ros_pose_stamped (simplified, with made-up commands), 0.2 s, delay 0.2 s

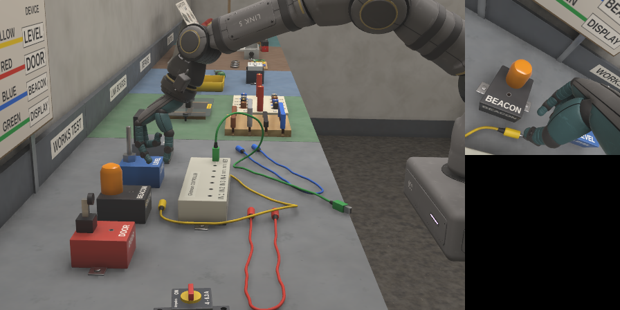R 638 -34 958, -14 21 -97, 94 -29 -20, 13, tips 14 22 105, 12 58 105, 6 37 62. Base. Camera 474 1023 1290, 3 -96 -29, -100 -3 1
pose: {position: {x: 0.6384, y: -0.0338, z: 0.9580}, orientation: {x: -0.802, y: -0.584, z: -0.002, w: 0.127}}
gripper: {position: 0.0129}
thumb: {thumb_x: 0.0135, thumb_y: 0.0219, thumb_z: 0.1052}
index: {index_x: 0.0121, index_y: 0.0579, index_z: 0.1046}
middle: {middle_x: 0.0056, middle_y: 0.0368, middle_z: 0.0619}
base: {forward: 0.0000, left: 0.0000, turn_left: 0.000}

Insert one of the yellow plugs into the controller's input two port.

pose: {position: {x: 0.6341, y: -0.0336, z: 0.9218}, orientation: {x: -0.795, y: -0.595, z: 0.001, w: 0.122}}
gripper: {position: 0.0120}
thumb: {thumb_x: 0.0125, thumb_y: 0.0229, thumb_z: 0.1042}
index: {index_x: 0.0091, index_y: 0.0575, index_z: 0.1040}
middle: {middle_x: 0.0056, middle_y: 0.0368, middle_z: 0.0620}
base: {forward: 0.0000, left: -0.0001, turn_left: 0.000}
